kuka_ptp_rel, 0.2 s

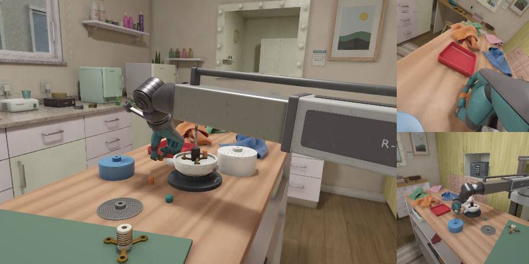R joints 11 93 227 -32 -85 91, 773 -232 21, 16 7 -98, -14 -99 -9, 0, tips 18 35 104, 19 59 105, 7 33 76, -7 30 69, -17 31 62. Torso joints 554. Base. Camera 368 434 284, 39 -90 -22, -92 -40 3

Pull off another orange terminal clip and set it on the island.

PTP_REL {A1 -0.20, A2 -0.22, A3 -0.6, A4 -0.72, A5 0.30, A6 0.37}
GRIP(0.3)
